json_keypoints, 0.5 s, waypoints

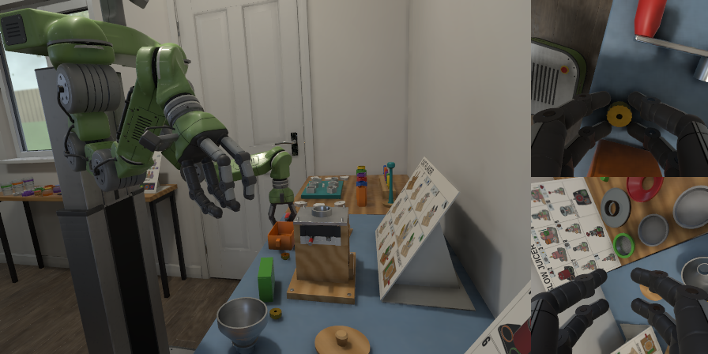R 513 -429 330, 52 -28 -81, -72 38 -59, 24, tips 18 -20 146, 18 20 147, -18 20 146, -18 -20 147. L 421 269 18, 0 0 -100, 96 28 0, 17, tips 19 16 146, 18 -17 146, -18 -16 147, -18 17 146. Base. Camera 699 -873 466, -27 94 -21, 96 26 -8
{"right": {"points": [451.1, -395.2, 426.8, 528.6, -436.9, 342.4, 497.4, -420.5, 316.8], "thumb": [18.5, -19.9, 146.4], "index": [18.4, 19.7, 146.8], "middle": [-18.4, 20.3, 146.5], "ring": [-18.4, -20.0, 146.6]}, "left": {"points": [421.2, 269.2, 137.9, 439.1, 273.8, 17.9, 403.4, 263.5, 17.9], "thumb": [18.6, 16.0, 146.5], "index": [18.4, -17.2, 146.2], "middle": [-18.4, -16.0, 146.8], "ring": [-18.4, 16.6, 146.5]}, "base": [0.0, 0.0, 0.000]}

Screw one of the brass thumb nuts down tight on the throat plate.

{"right": {"points": [450.7, -395.3, 426.9, 528.4, -437.0, 342.5, 497.0, -420.6, 316.9], "thumb": [18.5, -19.8, 146.8], "index": [18.4, 19.9, 147.1], "middle": [-18.4, 20.2, 146.8], "ring": [-18.4, -20.3, 146.7]}, "left": {"points": [420.6, 269.1, 135.7, 431.4, 271.5, 15.8, 410.5, 265.5, 15.7], "thumb": [18.6, 6.6, 146.5], "index": [18.4, -10.0, 146.3], "middle": [-18.4, -5.9, 146.9], "ring": [-18.4, 7.6, 146.5]}, "base": [0.1, 0.2, 0.000]}
